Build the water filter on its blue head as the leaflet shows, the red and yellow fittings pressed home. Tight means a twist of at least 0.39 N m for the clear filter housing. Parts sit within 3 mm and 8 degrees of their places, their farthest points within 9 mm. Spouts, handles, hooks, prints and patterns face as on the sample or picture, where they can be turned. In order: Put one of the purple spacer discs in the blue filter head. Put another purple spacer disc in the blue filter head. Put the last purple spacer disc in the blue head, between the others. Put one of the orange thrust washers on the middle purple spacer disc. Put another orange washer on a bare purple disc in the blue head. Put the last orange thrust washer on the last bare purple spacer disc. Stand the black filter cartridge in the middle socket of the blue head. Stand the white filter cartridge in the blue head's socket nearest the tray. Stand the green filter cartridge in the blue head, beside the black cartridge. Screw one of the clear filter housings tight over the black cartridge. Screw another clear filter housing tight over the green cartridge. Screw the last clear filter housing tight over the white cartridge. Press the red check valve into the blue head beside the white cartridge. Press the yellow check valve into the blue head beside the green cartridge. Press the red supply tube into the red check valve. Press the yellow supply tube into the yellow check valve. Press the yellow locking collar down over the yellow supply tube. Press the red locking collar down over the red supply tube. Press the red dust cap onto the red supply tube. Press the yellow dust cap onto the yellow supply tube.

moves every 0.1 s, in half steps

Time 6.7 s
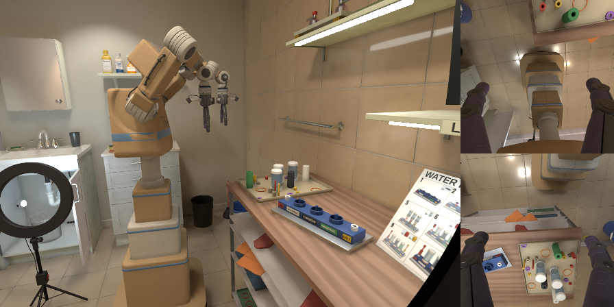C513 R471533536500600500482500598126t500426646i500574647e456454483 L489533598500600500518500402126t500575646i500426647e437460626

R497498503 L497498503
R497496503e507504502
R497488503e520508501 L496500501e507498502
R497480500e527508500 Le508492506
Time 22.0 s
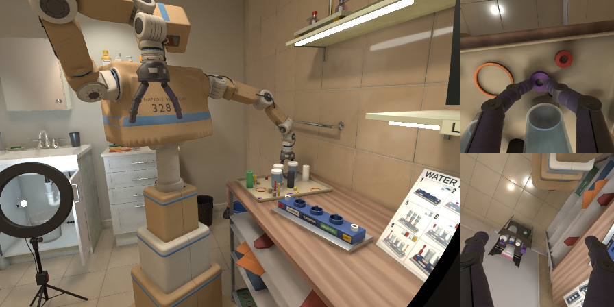C513 R446512432500600500571500570126t500426646i500574647e398440410 L582615610499600500597501523014t500517647i500487648e543504599

Lt500494498i500511496
Lt500491496i500516493
Lt500489496i500517493
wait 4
L498496501
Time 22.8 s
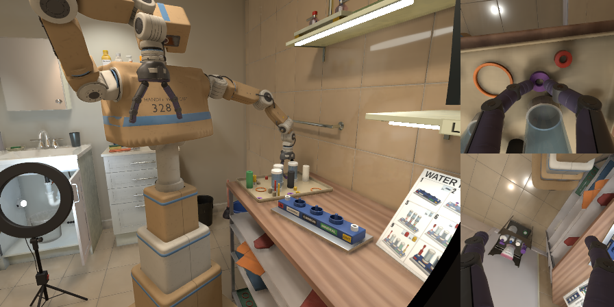C513 R446512432500600500571500570126t500426646i500574647e398440410 L582616610499600500597501523013t500517647i500487648e543504599

L498490501
L498476501
L497464500
L496464498
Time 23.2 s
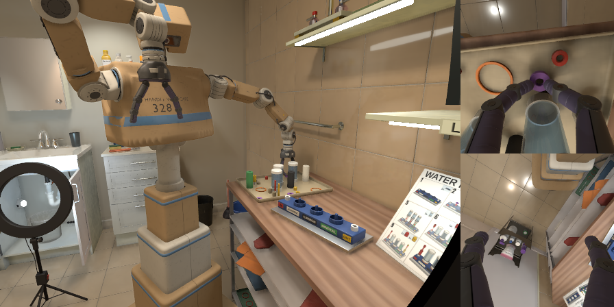C513 R447512432500600500571500570126t500426646i500574647e397440410 L582612610500600500597500523013t500517647i500488648e542501601

L496470498
L497482500
hold
L497496500
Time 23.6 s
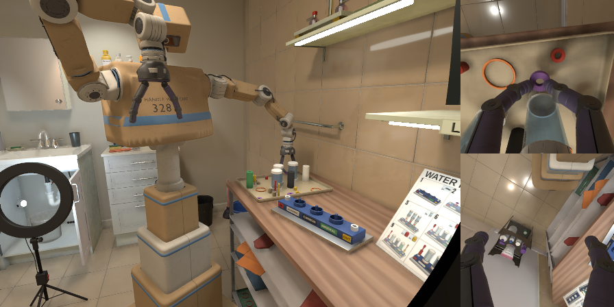C513 R447512432500600500571500570126t500426646i500574647e397440409 L582609610500600500597500523013t500517647i500487648e541498603

hold
L496492498
L496482498
L497468500
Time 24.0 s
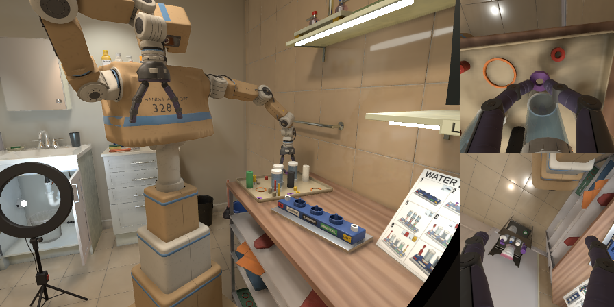C513 R447512432500600500571500570126t500426646i500574647e397440409 L582607610500600500597500523013t500517647i500487648e541497604

L498442501
L497418500
L495400491
L493398477
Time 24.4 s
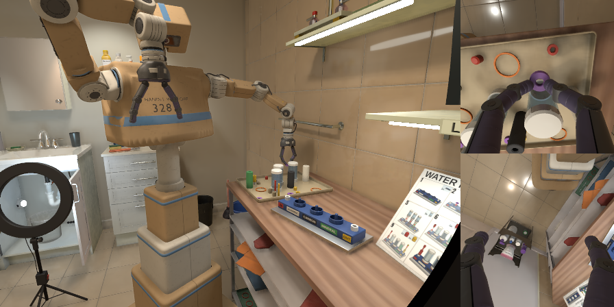C513 R447512432500600500571500570126t500426646i500574647e397440409 L582593610500600500597500523013t500517647i500488648e536491611

L489410448
L488436420
L487464400
L486486390
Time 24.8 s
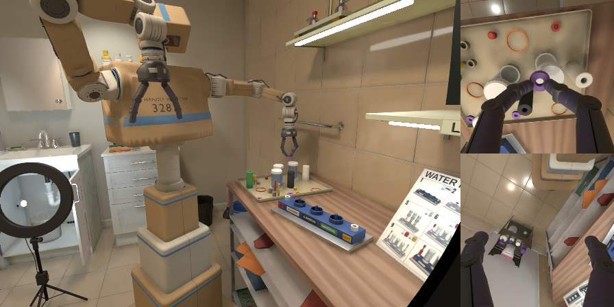C513 R446512432500600500571500570126t500426646i500574647e397440409 L581580596501600500597499523013t500517647i500488648e534488613

L483500387
L483506387
L483508387
L483506390
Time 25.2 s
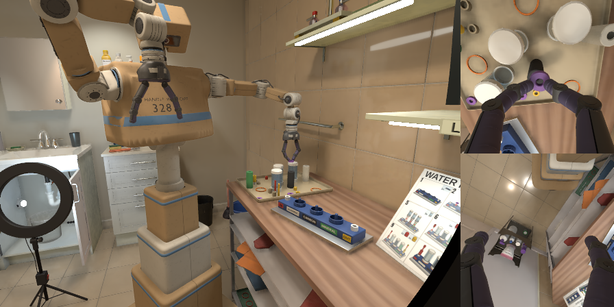C513 R447512432500600500571500570126t500426646i500574647e397440410 L578581573500600500597500523013t500517647i500488648e541490605

L483506387e540504433
L483508390e540500425
L483508387
L484506391
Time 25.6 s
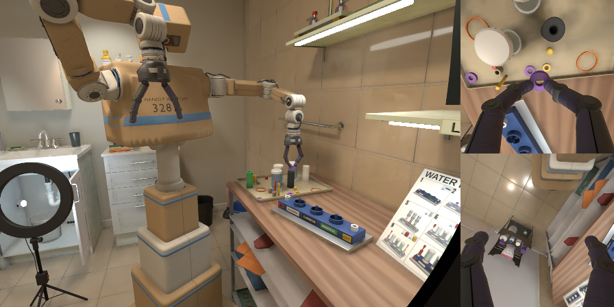C513 R447512432500600500571500570126t500426646i500574647e397440410 L575583550500600500597500523013t500517647i500488648e549490590

L483506390
L483506390500502500500
L485508388
L483508387
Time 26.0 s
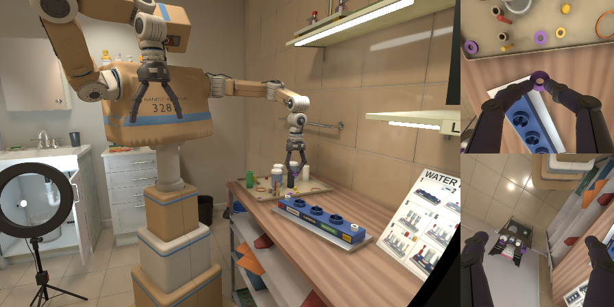C513 R447512432500600500571500570126t500426646i500574647e397440410 L572585527500600501597500522013t500517647i500488648e554493571

L484506391
L484506391
L484508391
L483512393
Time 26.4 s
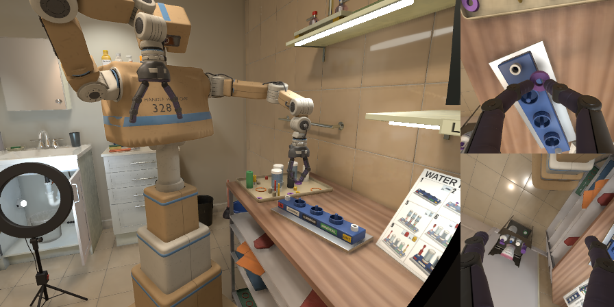C513 R447512432500600500571500570126t500426646i500574647e397440410 L570588504499600501597500522013t500517647i500488648e553496549

L486514411
L487516431
L493520461
L495522486
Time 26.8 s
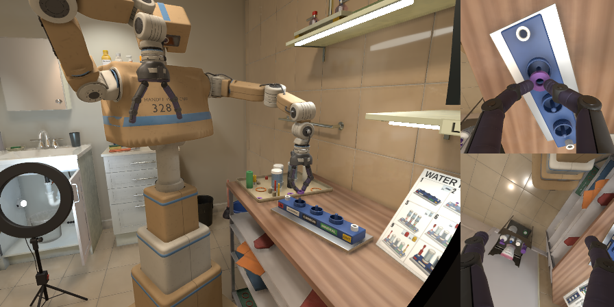C513 R446512432500600500571500570126t500426646i500574647e397440410 L568592489499600501597500522013t500517647i500488648e547499532

L498514501
hold
hold
hold
hold
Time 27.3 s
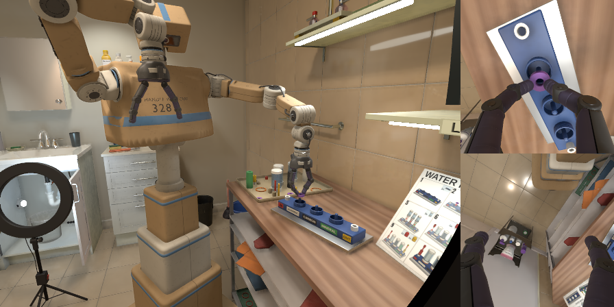C513 R446512432500600500571500570126t500426646i500574647e397440410 L568594489500600500597500522013t500517647i500488648e546500531

hold
L495496504
L497496505
hold
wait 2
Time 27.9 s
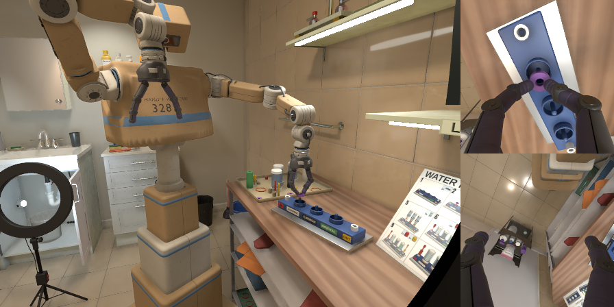C513 R446512432500600500571500570126t500426646i500574647e397440410 L568594489500600500597500522013t500517647i500488648e546500532

L494504502
L494510502
L494514502
L494516502
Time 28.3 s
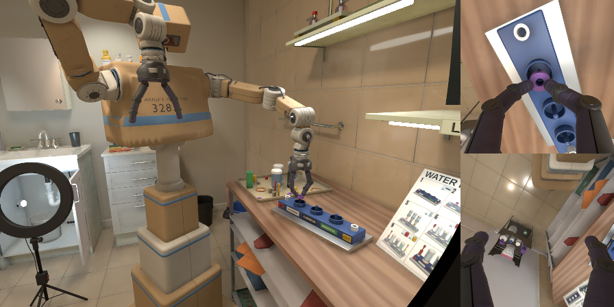C513 R446512432500600500571500570126t500426646i500574647e397440410 L568596489500600500597500522013t500517647i500488648e546502532

L495522504
L497524503497500500500
L496520501
L497516503
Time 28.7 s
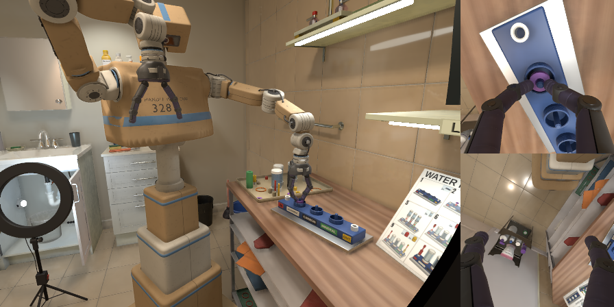C513 R446512432500600500571500570126t500426646i500574647e397440410 L568601489500600499597500522013t500517647i500488648e545505531

Lt500493497i500511495
L497502503t500499499i500500498
Lt500504500i500492499
Lt500505500i500491499
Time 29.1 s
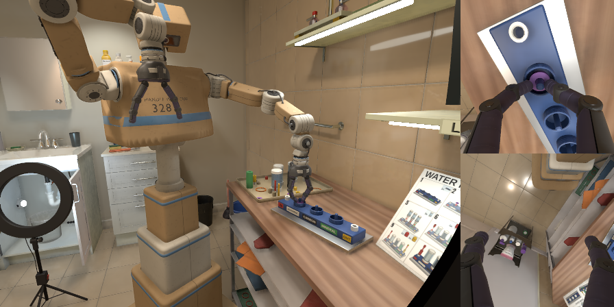C513 R446512432500600500571500570126t500426646i500574647e397440410 L568603489500600499597500522017t500518646i500485646e544506531

Lt500505500i500491500
Lt500502500
Li500494501
Li500494501
Lt500502500i500493501
Li500493502
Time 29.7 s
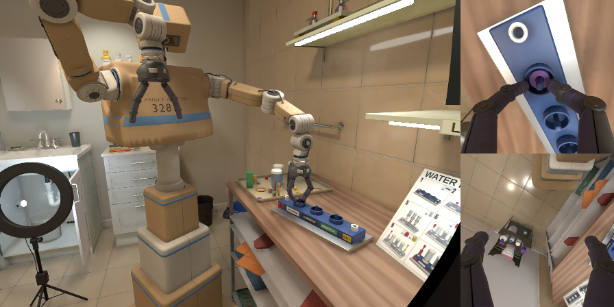C513 R446512432500600500571500570126t500426646i500574647e397440410 L568602489500600499597500522024t500521646i500480645e544506531

Li500493502
Li500495502
Li500502500
hold
L497492503t500517500i500490499
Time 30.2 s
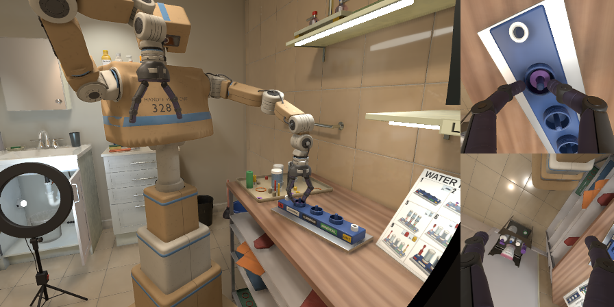C513 R446512432500600500571500570126t500426646i500574647e397440410 L568602489500600499597500522028t500522646i500477647e544506531

L497482503t500533499i500477499
L498468501t500546497i500469500
L497454503t500524499
L497450503t500507500
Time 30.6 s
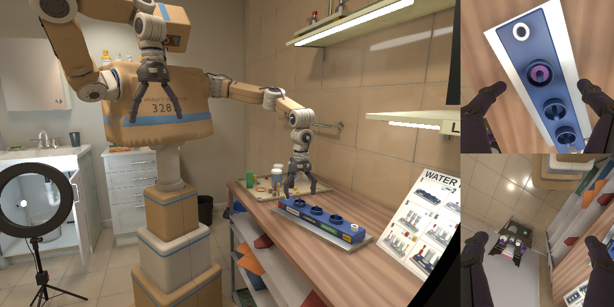C513 R446512432500600500571500570126t500426646i500574647e397440410 L568596489500600499597500522097t500562644i500448647e546502532

L497460503t500495501
L496476501t500496501
L497486503t500498501
hold
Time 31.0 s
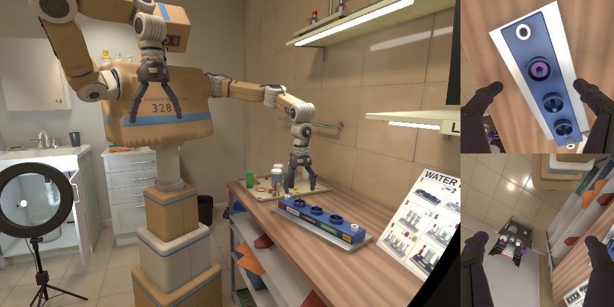C513 R446512432500600500571500570126t500426646i500574647e397440410 L568592489500600499597500522095t500557646i500445647e547499534

hold
hold
B502497497
B508490490
B517479480
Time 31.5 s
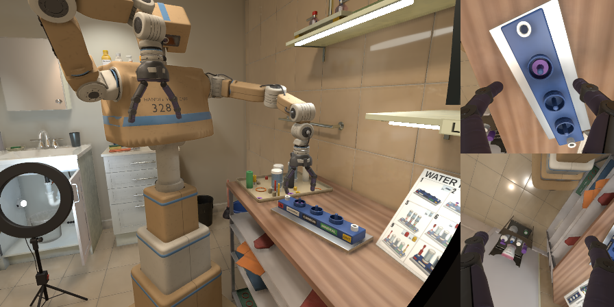C513 R445512431500600500572500570126t500426646i500574647e396440408 L567592487500600499598501521094t500556646i500445647e547499531

B525469471
B531460464
B536454458
B537452456
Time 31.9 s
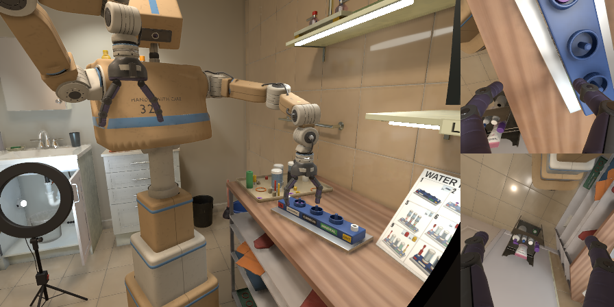C513 R436512413500600500577500564126t500426646i500574647e382441392 L562592458500600499599501513094t500556646i500445647e545499500

B536454456
B531459461
B525467469
B518477479
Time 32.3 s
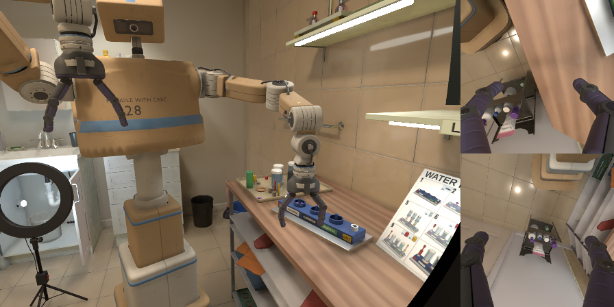C513 R418512388500600500585500553126t500426646i500574647e366440377 L549592417500600500600500501094t500556646i500445647e540499467

L499498508500500500500 B509489489
hold
hold
hold
